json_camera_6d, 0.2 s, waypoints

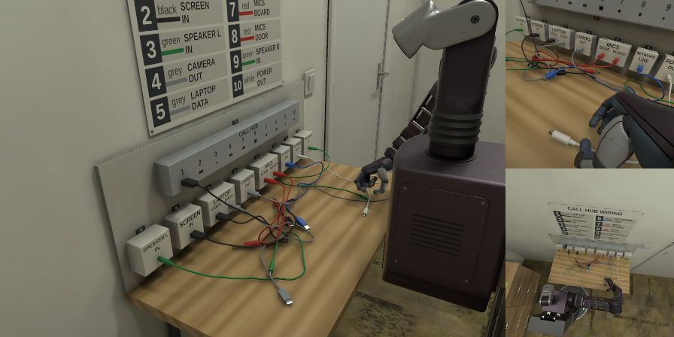R 336 74 1095, -17 98 -7, -91 -13 40, 10, tips 14 23 91, 14 55 92, 6 37 62, -8 34 56, -18 33 50. Base. Camera 1422, -5 -92 -40
{"arm": {"position": [0.336, 0.074, 1.095], "rotation": [-0.386, -0.126, -0.914, -0.908, -0.126, 0.401], "gripper": 0.010, "thumb": [0.014, 0.023, 0.091], "index": [0.014, 0.055, 0.092], "middle": [0.006, 0.037, 0.062], "ring": [-0.008, 0.034, 0.056], "little": [-0.018, 0.033, 0.050]}, "base": [0.000, 0.000, 0.000]}

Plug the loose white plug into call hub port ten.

{"arm": {"position": [0.336, 0.076, 1.094], "rotation": [-0.387, -0.127, -0.913, -0.907, -0.125, 0.402], "gripper": 0.010, "thumb": [0.014, 0.023, 0.091], "index": [0.014, 0.055, 0.092], "middle": [0.006, 0.036, 0.062], "ring": [-0.008, 0.034, 0.056], "little": [-0.018, 0.033, 0.050]}, "base": [0.000, 0.000, 0.000]}
